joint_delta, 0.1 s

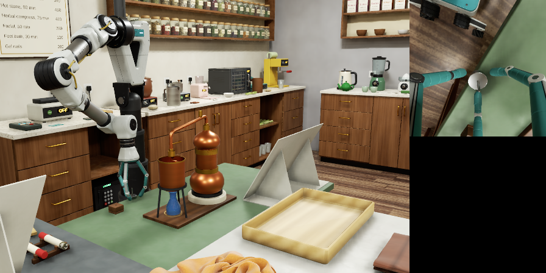R joints 32 68 -113 127 7 -60 106, 190 -278 731, 8 -4 -100, 98 -20 9, 49, tips 0 -31 199, 28 16 199, -26 16 200. Torso joints 502. Base. Camera 1145 -1545 1292, -43 88 -20, 90 44 -1

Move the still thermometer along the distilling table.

R495500499500487499507504t500500501i503502500m499500500 B500500500
